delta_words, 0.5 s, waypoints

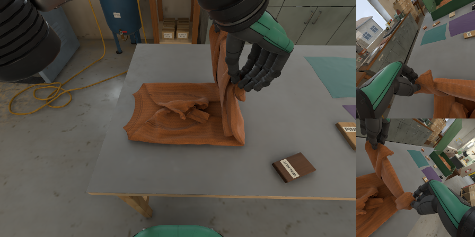R 116 199 252, 1 100 0, 91 0 42, 0, tips 18 44 123, 21 61 125, 3 47 125, -13 49 122, -28 51 109. L 118 199 481, 9 100 0, -83 7 -56, 2, tips 14 -39 125, 21 -57 125, 4 -55 127, -13 -51 122, -28 -51 110. Base. Head 0 42. Camera 1236, 0 79 61, 100 0 0

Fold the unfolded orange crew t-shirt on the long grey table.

R left 45 down 27 away 1 tipaway 0t500515493i500491496m501494497r500500500l500500500 L left 45 down 26 cw 3 tipleft 4 close 2t504476491i500511496m500509496r500501499l500500500 B500500500
